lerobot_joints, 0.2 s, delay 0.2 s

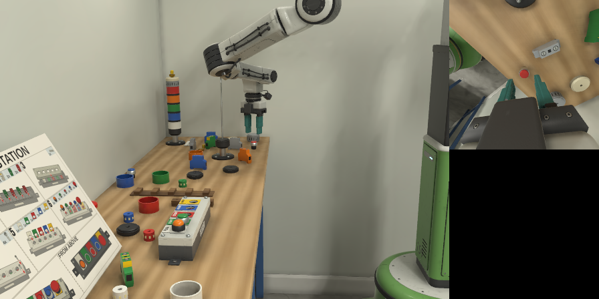R joints 18 66 106 99 116 79 -3, 548 -459 78, 0 0 -100, 87 -50 0, 42. Torso joints 540. Base. Camera 435 1451 459, 12 -97 -23, -99 -12 -3
{"j1.pos": 17.9, "j2.pos": 66.3, "j3.pos": 106.5, "j4.pos": 98.8, "j5.pos": 116.4, "j6.pos": 78.7, "j7.pos": -2.9, "grip.pos": 45, "t1.pos": 540.5, "forward.pos": 0.0, "left.pos": 0.0, "turn_left.pos": 0.0}

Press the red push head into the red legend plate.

{"j1.pos": 19.0, "j2.pos": 63.7, "j3.pos": 108.7, "j4.pos": 94.0, "j5.pos": 118.6, "j6.pos": 75.1, "j7.pos": -1.3, "grip.pos": 45, "t1.pos": 540.5, "forward.pos": 0.0, "left.pos": 0.1, "turn_left.pos": 0.0}
